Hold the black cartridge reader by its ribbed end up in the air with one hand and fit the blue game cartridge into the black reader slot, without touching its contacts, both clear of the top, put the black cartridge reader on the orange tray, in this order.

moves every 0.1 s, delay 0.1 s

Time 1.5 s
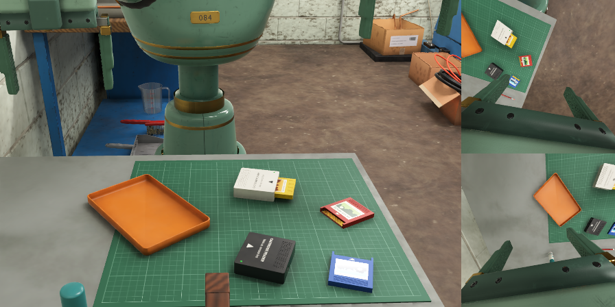C527 R443556407499600500598501518110e459529471 L563542428501600500598499518110e597499490

hold
R501498499499498499500 L499499499
R504496497498495498500 L497499496499501500500
R509491492497489496500 L494499490497503500500
R514487486495483493500 L491499483496505500500
R519482481492477491500 L488498475494507500500
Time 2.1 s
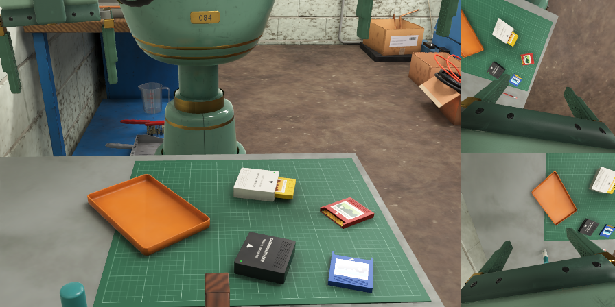C527 R446553404504600497596497529110e459528471 L561542425501600498599500515110e595500489

R523479478491472489500 L484497468492510501500
R526476477490469488500 L482497463491511501500
R527476477490469488469 L482496461490511500469
R526476477489469488500 L481496460490511500500
R526475478489469487500 L480496461490511500500
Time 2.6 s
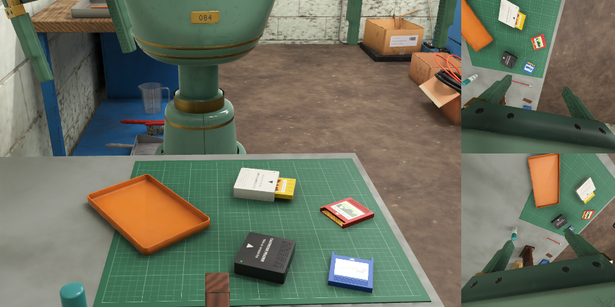C527 R458542393527596490567489573087e457521464 L553541407498599485600502497086e584502481

R526475478489469487500 L480496461489511501500
R526475479490469488500 L481495462489511501500
R524476481490471488500 L484495467491509500500
R521479483491475489500 L487496473492507500500
R516484488493481492500 L490497481494506500500
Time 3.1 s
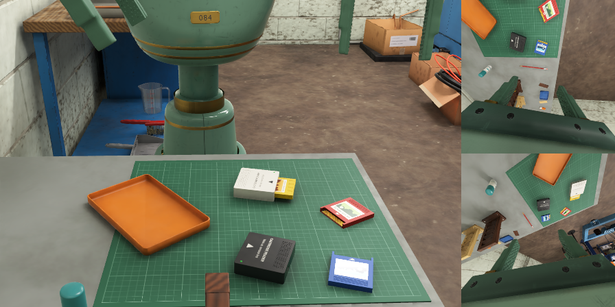C527 R471531381552586496516495599079e451506454 L543540388493596471598501479079e570501473

R511489493495488495500 L494497488496504500500
R506494497497494497500 L497498494
R502497499
hold
hold
hold
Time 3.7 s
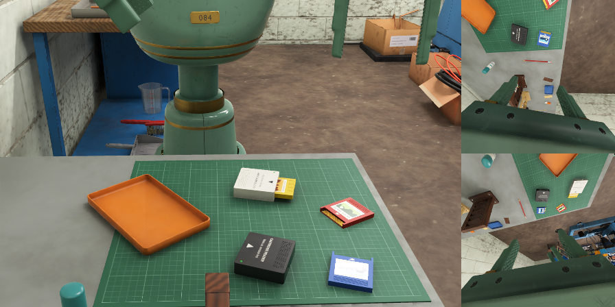C527 R475527378557582500500500600079e446496450 L541539384491594467597500474079e565499471

hold
hold
hold
L500499501
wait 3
R500501500 L500501501
R500505500e501504499 L500505500e500509500
R500511500e503511499 L500511500e500517499
R500517500e506518499 L499517500e501523498
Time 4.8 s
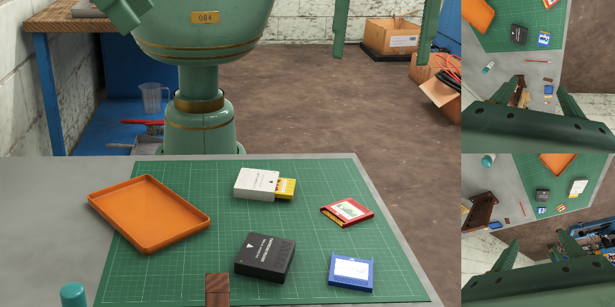C527 R475528378557582500500500600079e447496450 L541540384491594467597500474079e565501471

R500520500e507521499 L500520500e502526498
R501525501e507524499 L501525500e502529499
R500524501e506524499 L500524500e502527498
R500522501501500500500e505523498 L500522501e503525498
R500519500e505522498 L500518501e504524498
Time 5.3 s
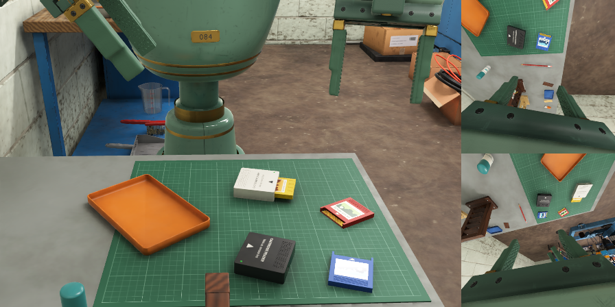C527 R475539378558582500501500600079e450508449 L541552384491594467597500474079e565514470

R500519500e506523498 L500519501e504525497
R500520500e507525498 L499521500e503525497
R500520501e506526498 L500521500e503525497
R500519501e506525498 L500519500e504524497
R500521501e506525498 L500520501e504525497
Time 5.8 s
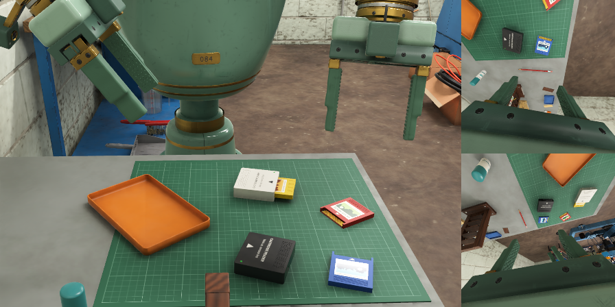C527 R475550378558582500501499600079e453520448 L541563384491594467597500474079e567527469

R500521500e506525497 L500520501e504525497
R500520500e505525497 L500519501e505524496
R500520501e506525497 L500520500e505524496
R500519501e506526497 L500520501e504524496
R500520501e505526497 L500520501e504525496
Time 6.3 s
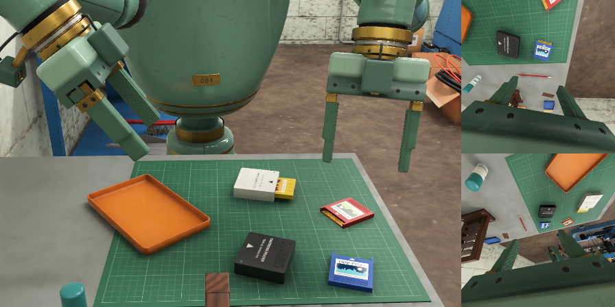C527 R475561378557582500500499600079e456534447 L541574384491594467597500474079e570540467

R500519500e505525497 L500518501e505523496
R500518500e507523497 L500518501e505523496
R500519501e509521497 L500519501e505523496
R500522500e509520497 L499519500e505522495
R500526498502500500500e505522495 L500519500e506522495
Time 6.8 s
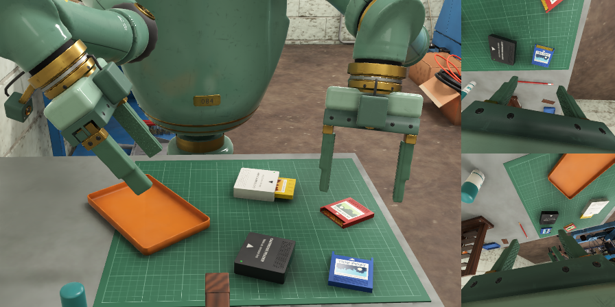C527 R475572378557582500501499600079e460547446 L541584384491594467597500474079e573553466

R501532497503500501500e502526494 L500519501e507523495
R500533497e501527494 L500518501e508523495
R500526498502500500500e504524494 L499514501e508520494
R500516499e504516495 L500508502e507513495
Re502508497 Le505505498
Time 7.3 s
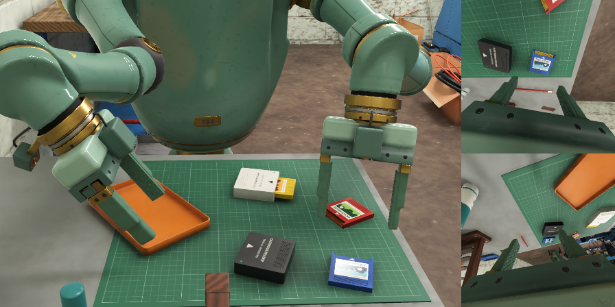C527 R476587377557582503501496600079e462559443 L541594384491594467597500474079e577565463

R500500501
L499499501
hold
hold
L501511500
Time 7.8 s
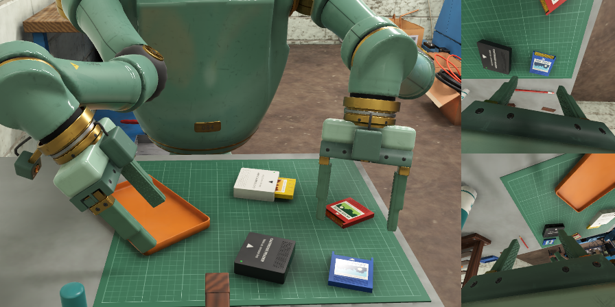C527 R476589376557582504501495600079e463561442 L541594384491594467597500474079e578566463

R500500501 L502521499
L502531499
L501534499
L500531500
L499524501
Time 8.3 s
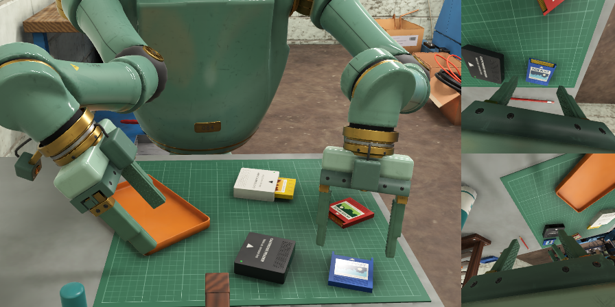C527 R476589376557582504501495600079e463561442 L542606383491594468597500474079e577571465

L500515501
L500508501
L500503500
hold
hold
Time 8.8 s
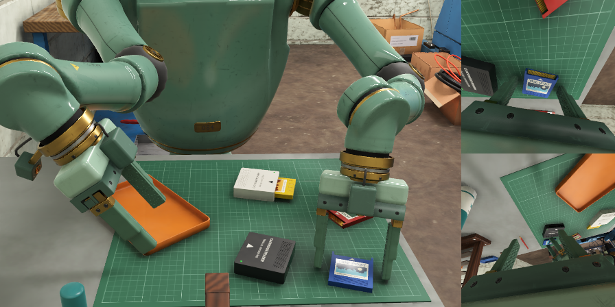C527 R476589376557582504501495600079e463561442 L542613383491594467597500474079e576575466

hold
L500501501500500501460
L500501501500500501460
L499501501501500501460
L499501500501500500490
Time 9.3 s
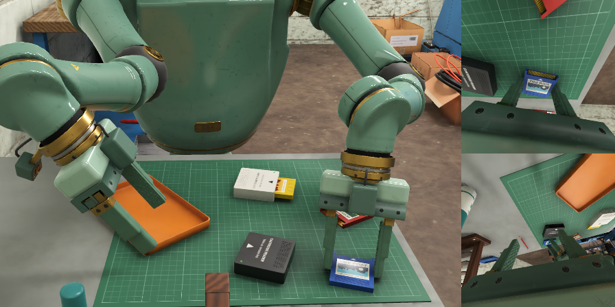C527 R476589376557582504501495600079e463561442 L542613383491594467597500474056e576575466

R500499500500499500500 L499499500500500500490
L499495500500501500490
R500499500500498500500 L498487501
R500498501500497500500 L496477501500502500500
R500497501499495500500 L487473501500507500500
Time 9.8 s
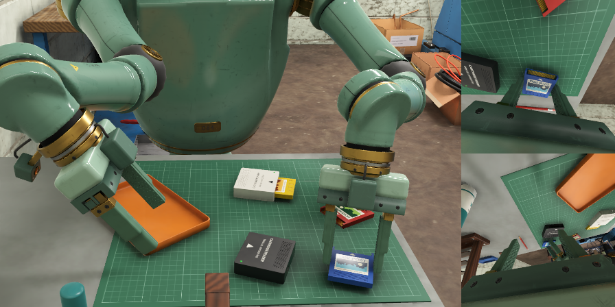C527 R476589376557582505498495600079e462561442 L541610383491594467596500473056e576574465

R500497500499493500500 L475474500500515500500
R500497500499492500500 L461479499500522500500
R500495500498491500500 L450484499500528500500
R500495501498490500500e498485495 L444487500500532500500
R500495501499489500500e497482494 L442488500500533500500
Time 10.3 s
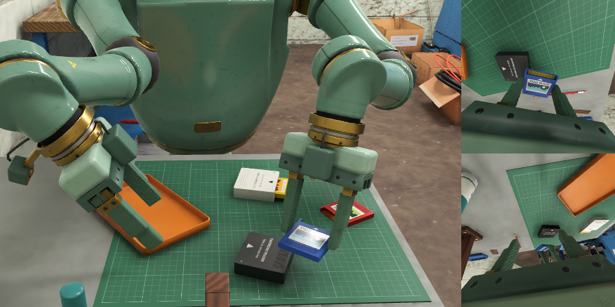C527 R476587376556582511484497599079e460557440 L523599383480594473581500441056e569568460

R500496500499490500500e496484494 L442488499499532501500
R500496500499492500500e495488495 L444489499499531501500
R501496500499493499500e495490498 L450490498499525500500
R500497501499494500500e496491498 L458492496499517500500
R500498501499496500500 L470496496499510500500
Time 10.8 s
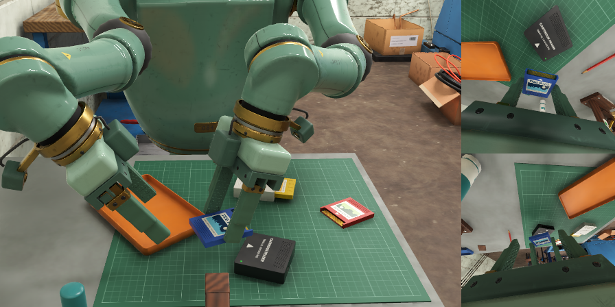C527 R476585376554582519469499595079e458550437 L495594382469594487539501408056e547558452

R500498500499498500500 L483498496
L493499497
L498499499
hold
hold
hold
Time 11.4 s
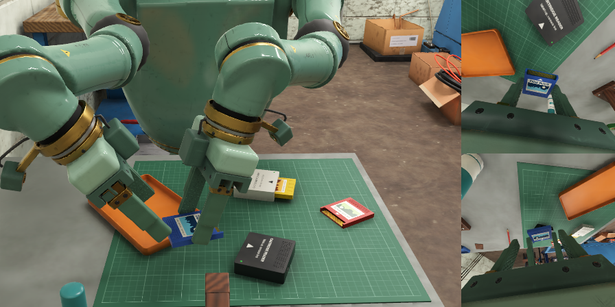C527 R476585376553582520466500594079e457548436 L488593380468594489534500406056e536552451

hold
hold
R500499501
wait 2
R503504503
R507509506
R510514507
R511516506
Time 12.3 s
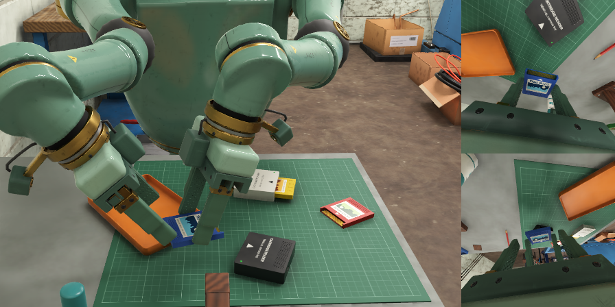C527 R478588377554582520466500594079e459550438 L488593380468594489534500406056e536552451

R509515505
R507512504
R505507502
R503503501500500500460
R501501501500500500460
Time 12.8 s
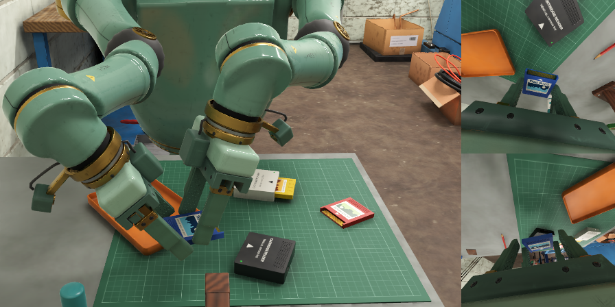C527 R482594379553582520466500594079e462554440 L488593380468594489534500406056e536552451

R500500501500500500460
R500499501500500500490
R500499501500500500490 L500499500500500500523
R500499501500500500490
hold
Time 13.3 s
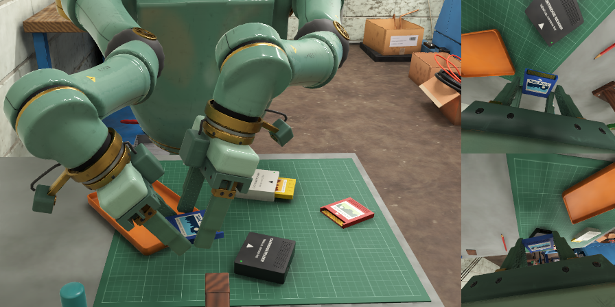C527 R482594379553582520466500594056e462554440 L488593380468594489534500406079e536552451

hold
L500499501
L504497503
L511495505
L523492508500502500500
L532491511500506499500
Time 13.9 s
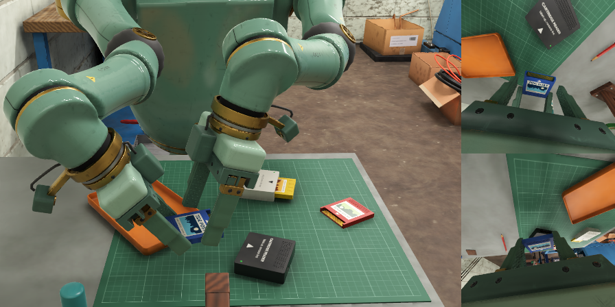C527 R482594379553582520466499594056e462554440 L491592381468594489534500406079e539554451

L536496512500513498500
L536503510501521497518
L534511507501528496500
L532516505500533495500
L527521504500530496500
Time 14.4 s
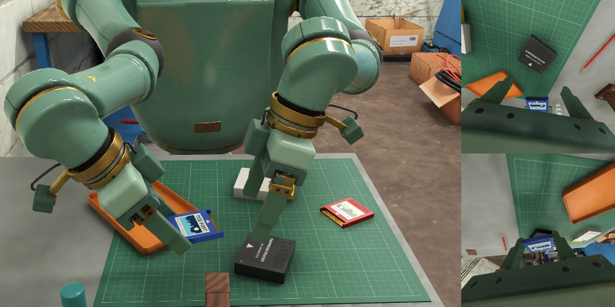C527 R482594379553582520466500594056e462554440 L509593386470595500500500400097e551557452

L521522503500524496500
L513521502500516497500
L506519502500508498500
L503514501499503499500
L501509500
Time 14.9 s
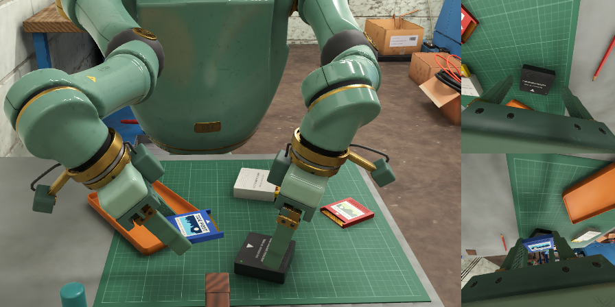C527 R482594379553582520466500594056e462554440 L517604387476597509468501405097e549557452

hold
hold
hold
L500500501
hold
hold
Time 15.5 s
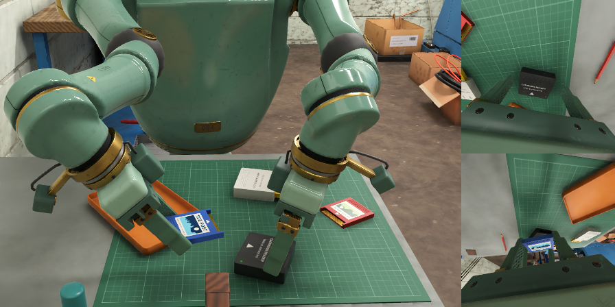C527 R482594379553582520466500594056e462554440 L517606387476597509468500405097e549558452

L500503501
L500507502500499500500
L500511503
L500512502
L500511501
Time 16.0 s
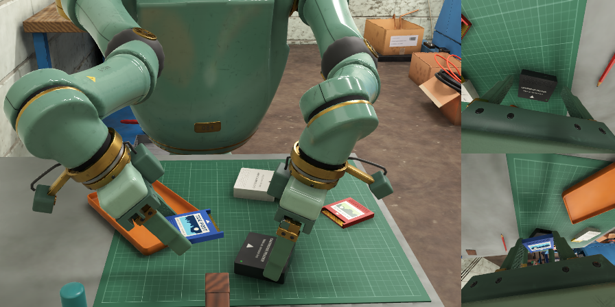C527 R482594379553582520466499594056e462554440 L517609388476597508468500405097e549560453

L499509501
L500506501
hold
L500500500
hold
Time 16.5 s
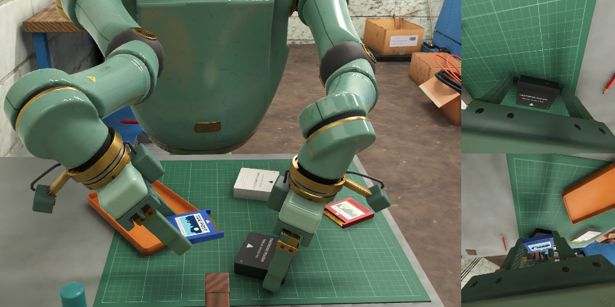C527 R482594379553582520466499594056e462554440 L517613388476597508468500405097e549562453

hold
hold
L500499501500500500460
L500499501500500500460
L500500501500500500460
L500500501500500500490
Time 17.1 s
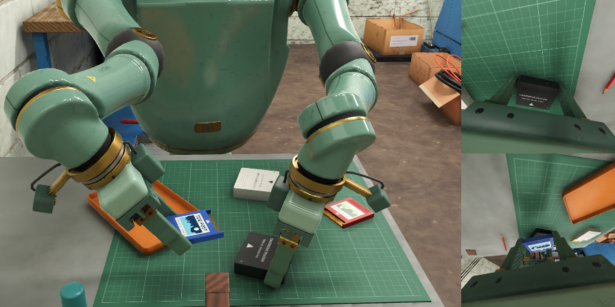C527 R482594379553582520466499594056e462554440 L517613388476597508468500405074e549562453

L500498501500500500490
L500494501500500500490
L500487500500499501500
L500479501500498500500
L500474502500495500500
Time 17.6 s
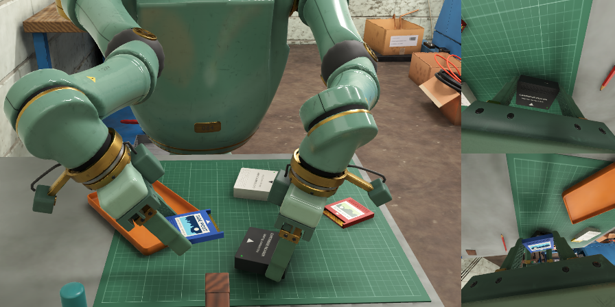C527 R482594379553582520466499594056e462554440 L518610388475597508469500405074e549561453

L501474503500489500500
L503476504501480501500
L504481506501473501500
L503484506501470501500
L500487505501471501500
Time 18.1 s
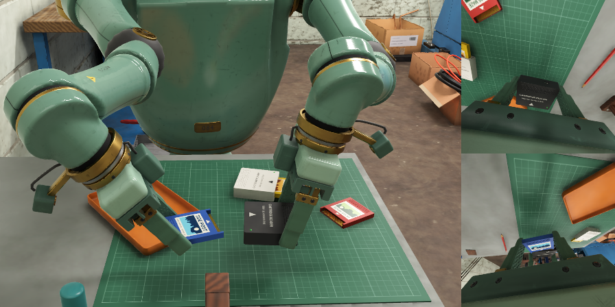C527 R482594379553582520466499594056e462554440 L519598389474597499502500400074e557562454

L496490502501476501500
L491493500501483500500
L489495498500490500500
L490497498
L494499498
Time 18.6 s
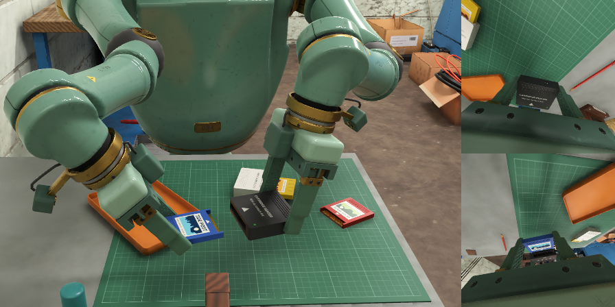C527 R482594379553582520466499594056e462554440 L515594389475597492534501406074e561562455

hold
L499499500
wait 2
R504498502
R508497504e503506503 L500499501
R510497504e502509503
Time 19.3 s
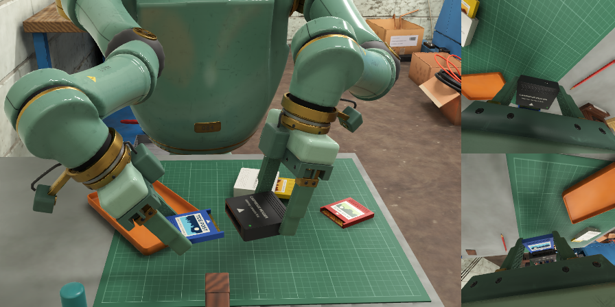C527 R483594379553582520466499594056e463554440 L514594388475596491534500406074e560562455

R508499504e501509503
R505499503e500505502
R503499502e500503501
hold
hold
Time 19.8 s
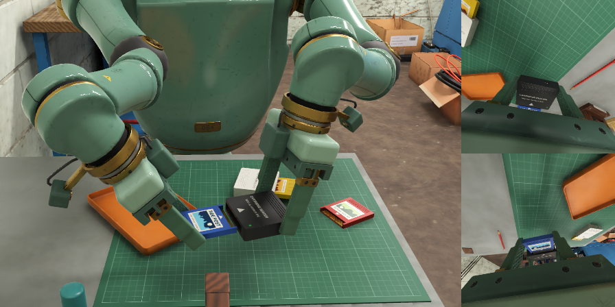C527 R486593381553582520466500594056e463557441 L514594389475596491534500406074e560562455

hold
hold
R501499501500500501500
R502499501
R504498502500500501500e500503502
R505498503e500506502
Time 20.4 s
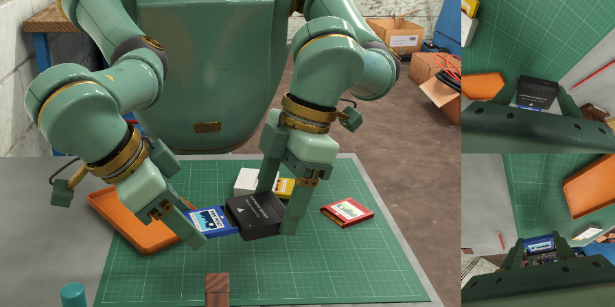C527 R487593381553583520466499594056e463557441 L514594389475596491534500406074e560562455

R506499503e500506503
R507500503e500505502
hold
R501500502
hold
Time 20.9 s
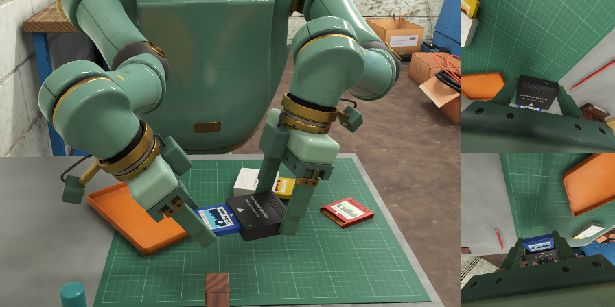C527 R490593382552583520466499594056e463560442 L514594389475596491534500406074e560562455

R500499501
R500499501
R503499502
R508499503e500505503
R511499504e499508504
R511500505e500508504
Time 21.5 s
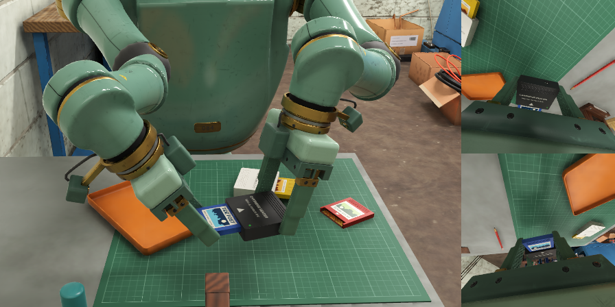C527 R491593382552583520466499594056e464560443 L514594389475596491534500406074e560562455

R511500505e502506504
R512499505e502505503
R512499505e501504504
R512499506e502503504
R512499507e503503504
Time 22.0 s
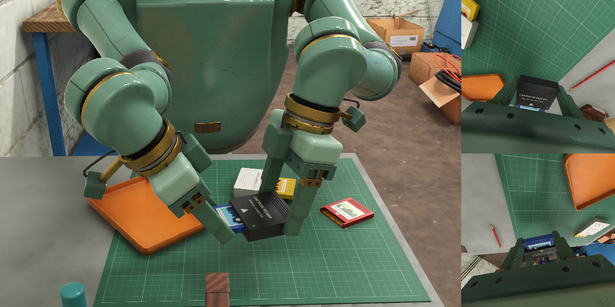C527 R496593383551584519467499594056e464563444 L516594389476597492534500406074e560562455

R512499507e503503503
R511500506e502503503
Re500503502
R503499503
R498499502
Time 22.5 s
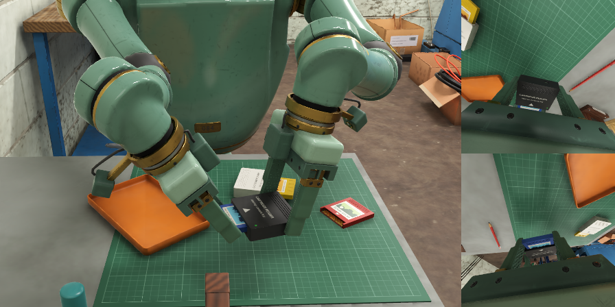C527 R497593384551584519467499594056e463565444 L516594389477597492534500406074e560562455

R494499500e490504497
R493499499e489504497
R494499499
hold
hold
